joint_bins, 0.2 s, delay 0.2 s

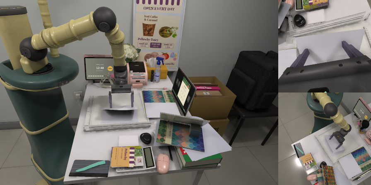R joints -29 62 29 117 -88 62 -7, 415 232 82, 42 -43 -80, -70 -71 1, 110. Torso joints 723. Camera 933 -326 670, -49 68 -55, 79 61 5

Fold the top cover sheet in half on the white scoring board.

128 138 126 123 121 128 132 255 128
